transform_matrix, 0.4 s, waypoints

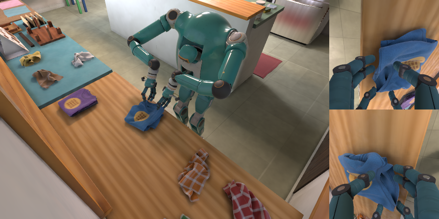R 436 -80 833, 44 14 -88, -89 -6 -46, 36, tips 0 -27 145, 12 26 147, -12 26 147. L 419 32 831, 45 -14 -88, 89 14 43, 35, tips 0 27 145, 12 -26 147, -12 -26 146. Base. Camera 1003 665 1761, -47 -48 -74, -71 70 0
right matrix: 0.115 -0.889 0.444 0.436 -0.988 -0.056 0.143 -0.080 -0.102 -0.455 -0.884 0.833; gripper: 0.036; thumb: 0.000 -0.027 0.145; index: 0.012 0.026 0.147; middle: -0.012 0.026 0.147
left matrix: -0.059 0.890 0.451 0.419 0.980 0.138 -0.143 0.032 -0.190 0.434 -0.881 0.831; gripper: 0.035; thumb: 0.000 0.027 0.145; index: 0.012 -0.026 0.147; middle: -0.012 -0.026 0.146
base: 0.000 0.000 0.000

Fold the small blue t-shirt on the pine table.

right matrix: 0.097 -0.965 0.244 0.401 -0.991 -0.072 0.112 -0.085 -0.091 -0.252 -0.963 0.835; thumb: 0.000 -0.028 0.145
left matrix: -0.080 0.966 0.244 0.383 0.988 0.109 -0.108 0.032 -0.131 0.233 -0.964 0.834; gripper: 0.036; thumb: 0.000 0.028 0.145; index: 0.012 -0.027 0.147
